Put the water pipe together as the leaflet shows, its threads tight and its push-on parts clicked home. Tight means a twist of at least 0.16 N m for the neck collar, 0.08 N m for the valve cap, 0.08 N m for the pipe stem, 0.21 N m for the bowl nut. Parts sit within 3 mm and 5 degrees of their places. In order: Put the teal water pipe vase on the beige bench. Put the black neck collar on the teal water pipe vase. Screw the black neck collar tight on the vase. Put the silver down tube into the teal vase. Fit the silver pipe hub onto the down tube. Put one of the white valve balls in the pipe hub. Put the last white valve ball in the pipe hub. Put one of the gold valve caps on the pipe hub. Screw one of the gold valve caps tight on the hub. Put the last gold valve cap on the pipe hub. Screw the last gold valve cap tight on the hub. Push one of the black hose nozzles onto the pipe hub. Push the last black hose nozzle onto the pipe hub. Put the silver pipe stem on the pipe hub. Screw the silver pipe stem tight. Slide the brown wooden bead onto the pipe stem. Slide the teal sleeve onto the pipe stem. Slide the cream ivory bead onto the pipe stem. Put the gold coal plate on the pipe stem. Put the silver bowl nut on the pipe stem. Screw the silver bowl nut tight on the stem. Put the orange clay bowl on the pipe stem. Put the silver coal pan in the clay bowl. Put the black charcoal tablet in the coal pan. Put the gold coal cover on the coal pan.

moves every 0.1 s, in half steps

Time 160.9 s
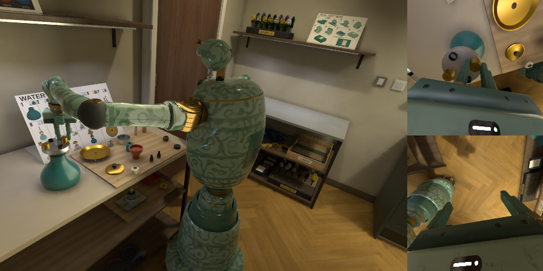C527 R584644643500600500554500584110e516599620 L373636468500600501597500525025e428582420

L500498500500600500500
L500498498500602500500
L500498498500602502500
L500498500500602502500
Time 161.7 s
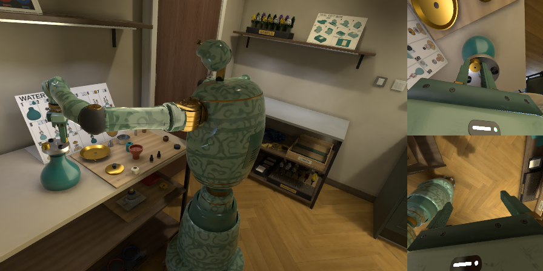C527 R584644643500600500554500584110e516599620 L373636468500600501526501404025e428586420

L498498500500602500500
L498498500500602500500
L498496500500602502500
L500496498500602502500e501502498
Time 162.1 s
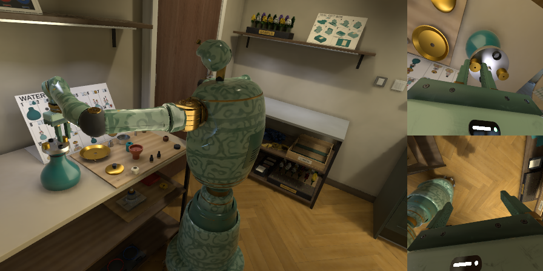C527 R584644643500600500554500584110e516599620 L373636468500600501451501413025e428589421

L500496498500602502500
L500496498500578502500
L500496500499536502500
hold
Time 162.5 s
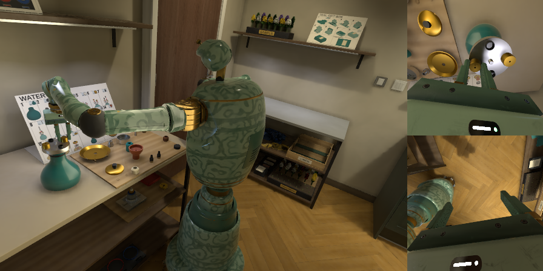C527 R584644643500600500554500584110e516599620 L373636468500600501418500443025e428590421

L500496500500500500500
hold
hold
L500496498500500502510
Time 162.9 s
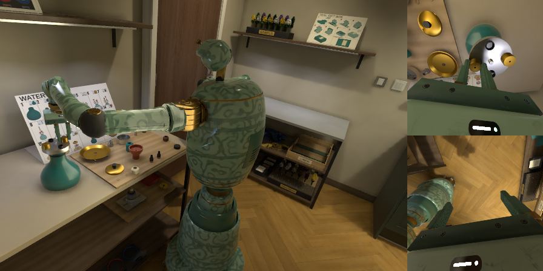C527 R584644643500600500554500584110e516599620 L373636468500600501418501443025e428590421

L500496498500500500509
hold
hold
L502500500500476500500
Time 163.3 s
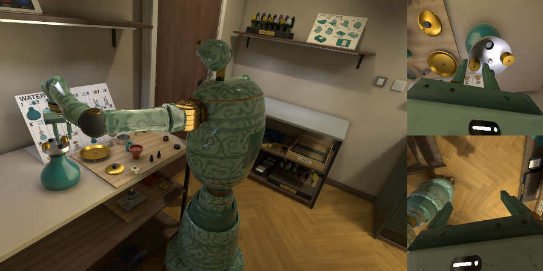C527 R584644643500600500554500584110e516599620 L373636468500600501419501441034e428589421

L502500500500434500500
L502500500500404500500
L500498500500396500500
L500498500500396500500
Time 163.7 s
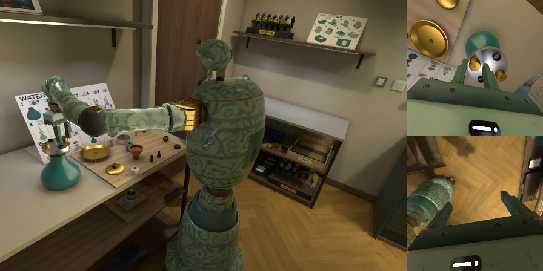C527 R584644643500600500554500584110e516599620 L373636468500600501476501403034e428588421

L502498500500396500500
L502500500500396500500e500484500
L502500500500396500500
L502498500500396500500
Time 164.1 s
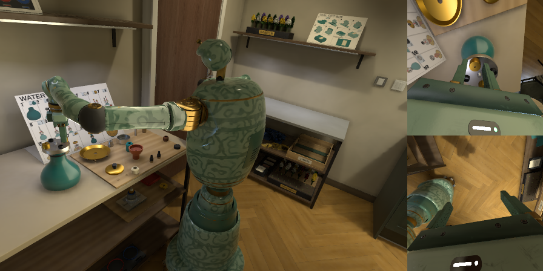C527 R584644643500600500554500584110e516599620 L373636468500600501553501415034e428585420

L500498500500396500500
L500498500500396500500
L502500500500394500500
L501498498500396500500
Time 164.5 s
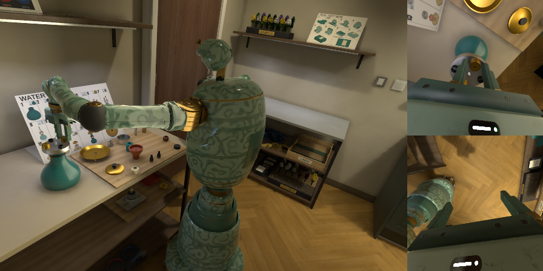C527 R584644643500600500554500584110e516599620 L373636468500600501598501480034e428584420

L501498498500396500500e500486500
L500498500500396500500
L500498500500396500500
L502498500502396500500
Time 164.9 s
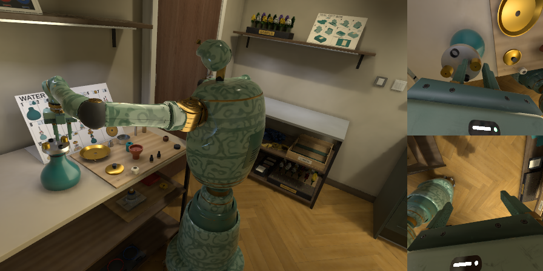C527 R584644643500600500554500584110e516599620 L373635468499600501583500556034e429581420

L502500500502396500500
L502500500500396500500e500482502
L500500500500396498500
L500498500500396500500
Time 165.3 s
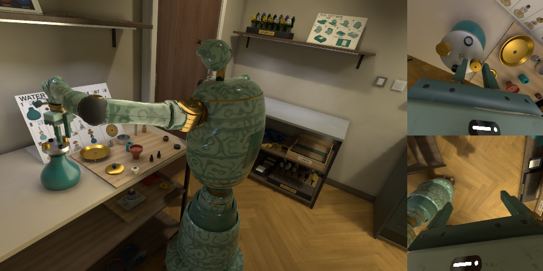C527 R584644643500600500554500584110e516599620 L373636468500600501518499598034e429578421

L502498500500396500500
L502498500500396500500
L502500500500394500500
L500498500500394500500
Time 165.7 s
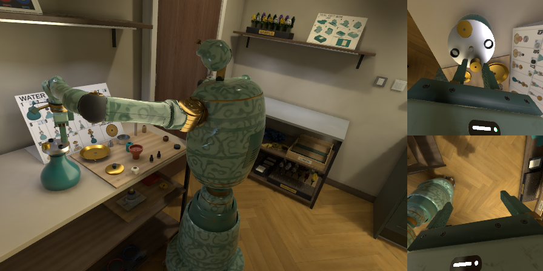C527 R584644643500600500554500584110e516599620 L373636468500600500442500581034e429577421

L500498500500396500500
L502498500502420500500e502488500
L502500500502462500500
hold
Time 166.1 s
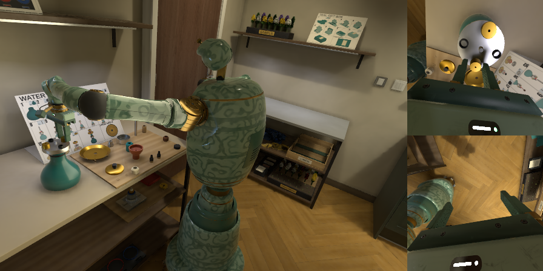C527 R584644643500600500554500584110e516599620 L373635468500600501411500546034e429574421

hold
L500498500500502500466
hold
hold
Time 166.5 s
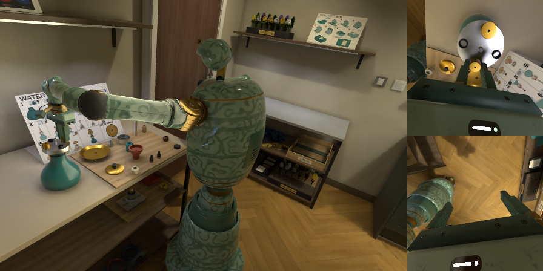C527 R584644643500600500554500584110e516599620 L373635468500600501411500546025e429574421

hold
L502498500500508502500
L502498500500522502500
L502498500500548500500
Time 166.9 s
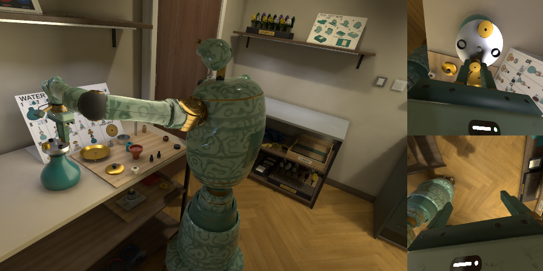C527 R584644643500600500554500584110e516599620 L373635468500600501418499557025e429575421

L502498500500578500500
L502498500500596500500
L502498500500602500500
L502498500500602502500
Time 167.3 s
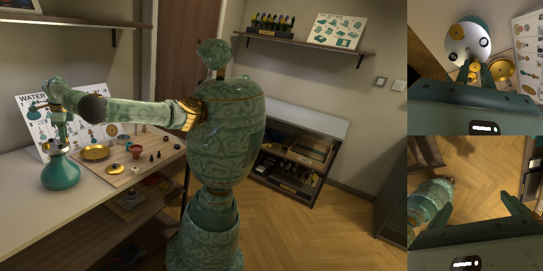C527 R584644643500600500554500584110e516599620 L373636468500600501477499597025e429578421

L502498500500600502500e501504496
L501498498500602500500
L501498498500602500500
L501498498500602500500
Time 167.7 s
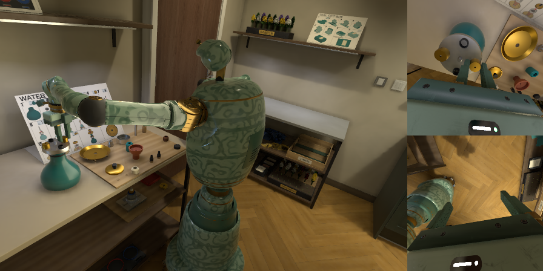C527 R584644643500600500554500584110e516599621 L373636468500600501552499586025e429579420

L501498498500600500500
L501498498500600500500
L501498498498602500500
L501498498498602500500
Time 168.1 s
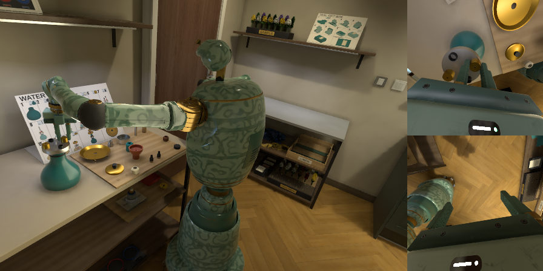C527 R584644643500600500554500584110e516599620 L373636468500600501597500525025e429582420

L501498498500600500500e500504500
L501498498500602500500
L500498498498602500500
L500498498498602500500
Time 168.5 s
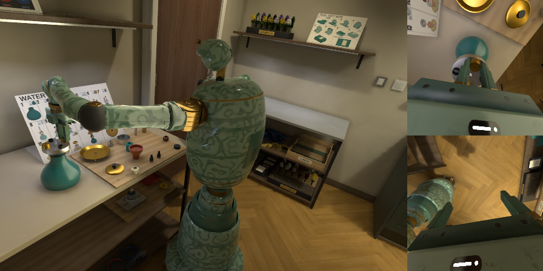C527 R584644643500600500554500584110e516599620 L373636468500600501586500450025e428584420

L500498498500600502500
L500498498500586502500
L500498498500558500500
L500498498500540500500
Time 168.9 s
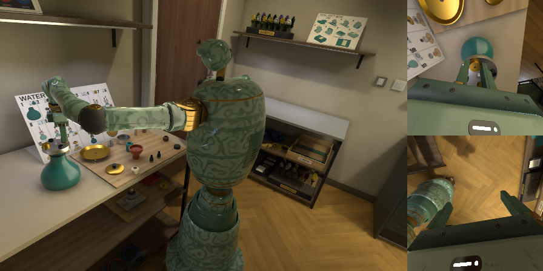C527 R584644643500600500554500584110e516599620 L373636468500600501546501411025e428586420

L500498498500534502500
L500496498500532502500
L500498498498532500500
L500496498500548500500e500496500
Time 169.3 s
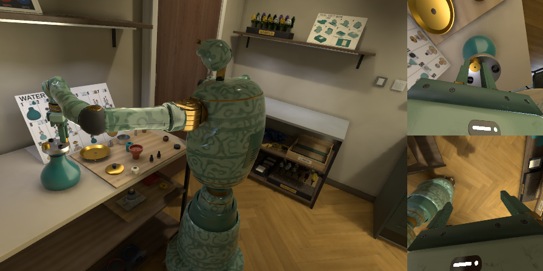C527 R584644643500600500554500584110e516599620 L373636468500600501520501402025e428587420

L500496498500576502500
L500498498499596502500
L500496498500602502500
L498496499500600500500
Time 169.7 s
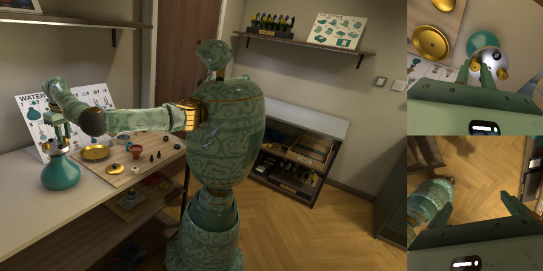C527 R584644643500600500554500584110e516599620 L373636468500600501451501413025e428588420

L498496500498600500500
L500498500500578502500
L500496498500538502500
hold
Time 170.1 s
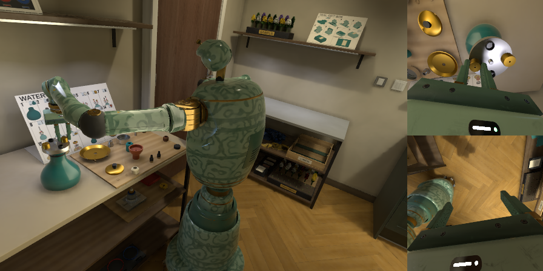C527 R584644643500600500554500584110e516599620 L373636468500600501417501444025e428590421

hold
L500496500500498500510
L500496500500498500509
L500498500500492500500
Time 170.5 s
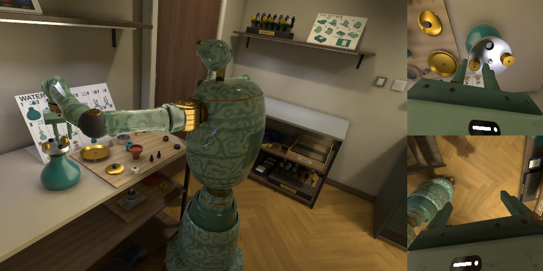C527 R584644643500600500554500584110e516599620 L373636468500600501418501443034e428590421

L500500500498454500500
L502500500500414500500e501486498
L502500500500398502500
L502498500500396500500
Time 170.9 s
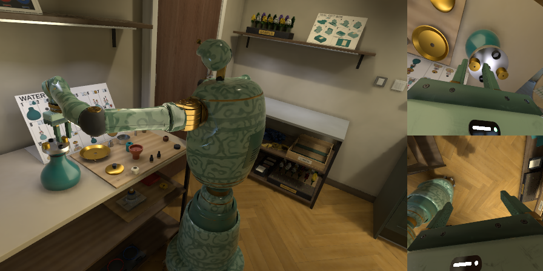C527 R584644643500600500554500584110e516599620 L373636468500600501468501405034e428588420

L502500500500394500500
L500500500500392500500
L502498500500394500500
L502498500500396500500
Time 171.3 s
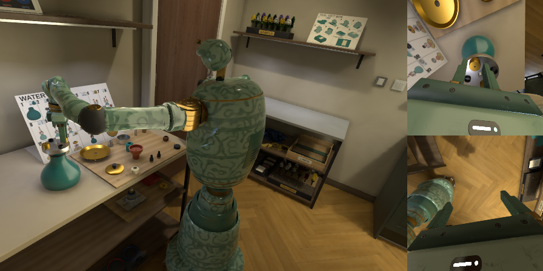C527 R584644643500600500554500584110e516599620 L373636468500600501547501412034e428586420

L502500500500394500500e500486500
L500498500500394500500
L500498500500394500500
L500500500500394500500
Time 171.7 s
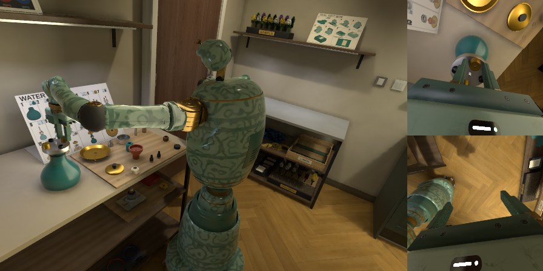C527 R584644643500600500554500584110e516599620 L373636468500600501596500474034e428584420

L501500498500394500500
L502498500502394500500e500486500
L502498500502394500500
L502498500500394500500
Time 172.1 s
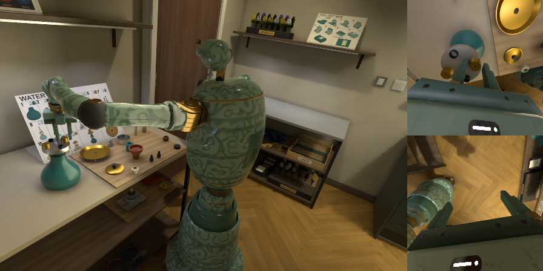C527 R584644643500600500554500584110e516599620 L373636468500600501585500552034e429581420

L502500500500394500500
L500500500500394500500
L500498500500394500500e500486502
L502498500500394500500
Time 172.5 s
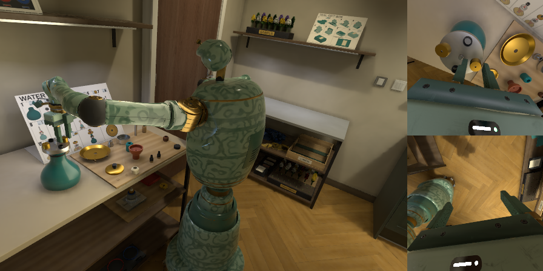C527 R584644643500600500554500584110e516599620 L373636468499600501521499598034e429579420

L502498500500394500500
L502500500502402500500
L500500500502438500500
hold
